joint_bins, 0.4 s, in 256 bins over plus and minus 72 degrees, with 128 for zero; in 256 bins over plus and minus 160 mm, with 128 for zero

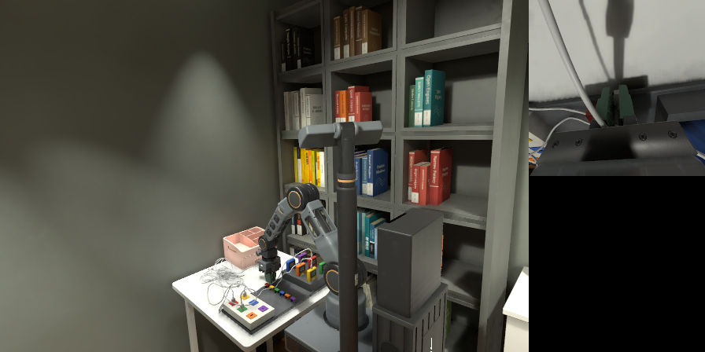R joints 3 30 113 0 37 -3, 481 -22 31, 1 0 -100, 0 -100 0, 11. Torso joints 400. Base. Camera -495 832 762, 74 -65 -18, -67 -74 -6

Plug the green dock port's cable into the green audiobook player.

128 130 123 128 131 128 3 128 128 128 128
